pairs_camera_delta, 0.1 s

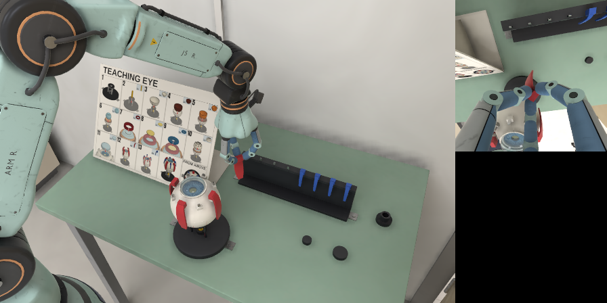R 26 7 907, 7 70 71, 39 64 -66, 11, tips 0 -8 145, 14 7 146, -15 7 146. Base. Camera 1646, -6 -72 -70

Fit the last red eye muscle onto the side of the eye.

position x=-26 y=-4 z=-8 rotation rx=+1.7 ry=+16.9 rz=+17.7 grip=-11 thumb thumb_x=+0 thumb_y=+3 thumb_z=-1 index index_x=-13 index_y=-3 index_z=-6 middle middle_x=+13 middle_y=-2 middle_z=-6
